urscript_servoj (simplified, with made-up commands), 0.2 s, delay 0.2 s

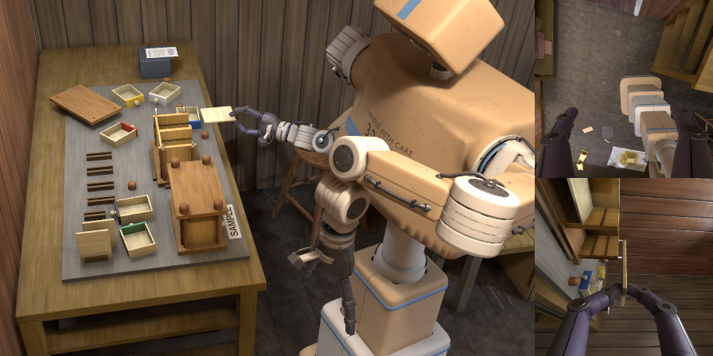R joints -45 15 14 85 51 19 50, 135 -665 150, 65 -76 4, -2 3 100, 0, tips 0 -9 145, 0 8 146. L joints 115 26 -100 109 -84 21 -98, 359 196 322, 0 0 -100, 0 -100 0, 126, tips 0 75 146, 0 -74 147. Torso joints 651. Base. Camera 862 834 1205, -39 -69 -61, -88 46 4
right: servoj([-0.7934, 0.2696, 0.2495, 1.4840, 0.8830, 0.3338, 0.8759])
right: rq_move(255)
right: set_thumb([0.000, -0.009, 0.145])
right: set_index([0.000, 0.008, 0.146])
left: servoj([2.0026, 0.4546, -1.7481, 1.8978, -1.4612, 0.3701, -1.7117])
left: rq_move(0)
left: set_thumb([0.000, 0.075, 0.146])
left: set_index([0.000, -0.074, 0.147])
set_torso([0.651])
set_base([0.000, 0.000, 0.0000])

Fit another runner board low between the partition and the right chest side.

right: servoj([-0.5148, 0.2170, 0.2879, 1.0116, 0.8566, 0.5864, 0.9564])
right: set_thumb([0.000, 0.005, 0.139])
right: set_index([0.000, -0.013, 0.135])
left: servoj([2.0033, 0.4557, -1.7466, 1.9029, -1.4615, 0.3700, -1.7078])
set_base([0.000, 0.000, 0.0001])
